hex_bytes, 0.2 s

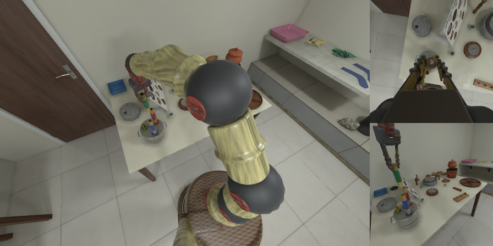R -248 568 547, -21 93 29, 78 -2 62, 30. Camera 1825, 0 85 53, 100 0 0

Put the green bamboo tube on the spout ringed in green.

83065C9B4836800778FFF
